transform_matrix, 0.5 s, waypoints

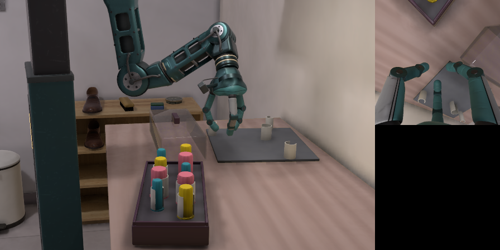R 320 -184 903, 0 -1 -100, 12 99 -1, 42, tips 0 -29 153, 25 15 152, -26 15 153. Base. Camera -190 -1309 1279, 32 90 -29, 94 -33 1
matrix: -0.992 0.123 -0.001 0.320 0.123 0.992 -0.013 -0.184 0.000 -0.013 -1.000 0.903; gripper: 0.042; thumb: 0.000 -0.029 0.153; index: 0.025 0.015 0.152; middle: -0.026 0.015 0.153
base: 0.000 0.000 0.000

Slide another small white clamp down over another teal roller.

matrix: -0.966 -0.258 0.003 0.461 -0.258 0.966 -0.003 -0.050 -0.002 -0.004 -1.000 0.888
